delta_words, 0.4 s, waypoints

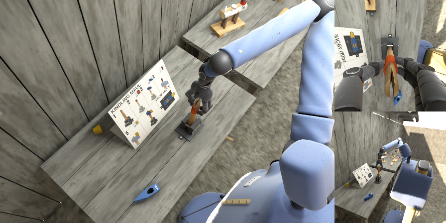R 208 1047 597, -2 100 -5, 73 -2 -68, 26, tips 0 -25 176, 15 21 177, -15 27 178. Base. Camera 1296, 5 88 47, 100 -6 0

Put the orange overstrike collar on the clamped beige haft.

R up 16 open 8t500495500i500504500m500505500 B500500500
